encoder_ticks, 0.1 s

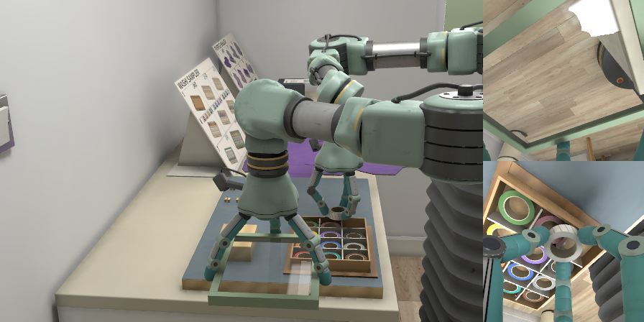R joints 87 24 -96 118 -129 102 64, 398 -57 79, 1 0 -100, -100 2 -1, 34, tips 0 -25 146, 21 13 146, -23 12 146. L joints 94 46 -95 92 -121 106 -83, 536 279 134, 0 0 -100, -10 -100 0, 142, tips 0 93 139, 82 -48 138, -82 -47 138. Torso joints 345. Base. Camera 529 1103 578, 5 -95 -32, -100 -4 -4
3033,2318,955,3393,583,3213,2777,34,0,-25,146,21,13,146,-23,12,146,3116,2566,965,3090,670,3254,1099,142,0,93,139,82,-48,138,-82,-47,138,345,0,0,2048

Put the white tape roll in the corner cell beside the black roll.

3017,2296,955,3445,561,3227,2844,19,0,-16,143,11,6,142,-11,6,141,3116,2565,965,3089,670,3254,1099,142,1,90,140,76,-46,141,-75,-45,142,345,0,0,2048
